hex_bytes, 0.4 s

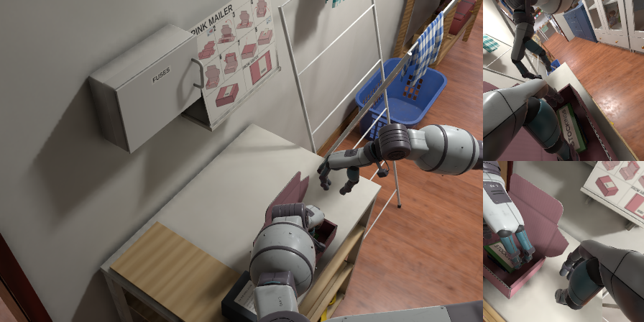R 299 1193 1023, -9 99 -5, -91 -6 40, 31, tips 22 33 153, 30 84 154, 6 84 154. L 191 1239 859, -8 99 6, -56 0 -83, 114, tips 20 7 153, 30 -127 154, 5 -128 154. Base. Camera 2094, 0 73 69, 100 0 0

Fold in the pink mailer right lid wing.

800800800800800800BFC7F87E280080080580080080080085E81F5DF80782D5D65448007557FF7FE8BD8018018B7800800800800
